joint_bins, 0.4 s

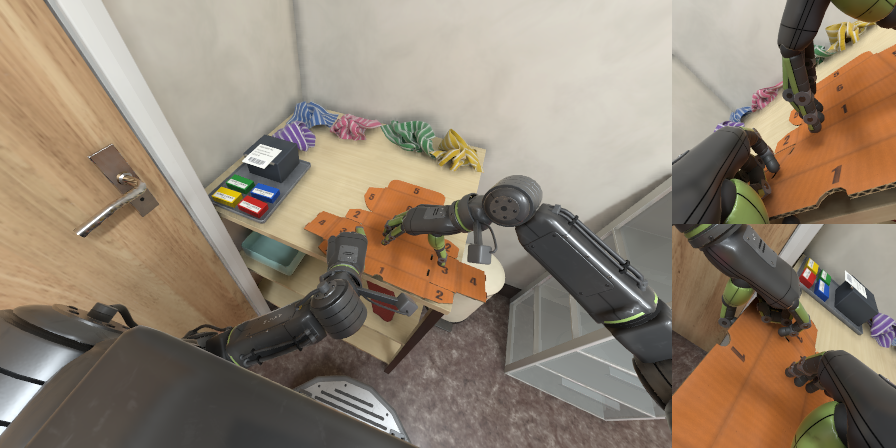R joints 56 30 -59 102 77 -72 -22, 439 -23 857, 0 0 -100, 14 99 0, 96, tips 15 -17 120, 21 108 123, 4 105 125, -13 105 121, -28 103 103. L joints 8 16 -51 132 -37 -94 52, 394 92 831, 37 9 -92, -91 -18 -39, 28, tips 16 -17 106, 16 -77 108, 6 -44 74, -10 -40 66, -21 -39 59. Torso joints 372. Base. Camera 93 26 1335, 59 22 -78, 35 -94 0

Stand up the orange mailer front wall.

117 132 124 142 117 135 135 255 128 131 129 128 122 130 128 123 128 128 127 128 128 127 129 128 128 128 128 128 128 128 74 128 128 128 128 128 128 128 128 128 128 128 128 128 128 128 128 128 128 128
